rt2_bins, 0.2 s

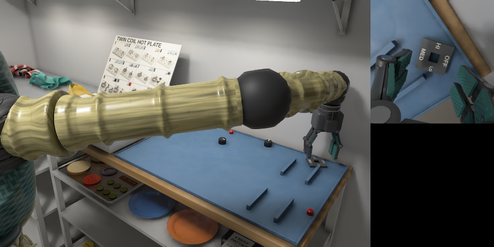R 863 -639 923, 0 0 -100, 58 -81 0, 71. Base. Camera -146 -884 1444, 71 58 -41, 63 -77 0

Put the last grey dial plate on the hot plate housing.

0 128 128 117 128 128 128 94 128 128 128
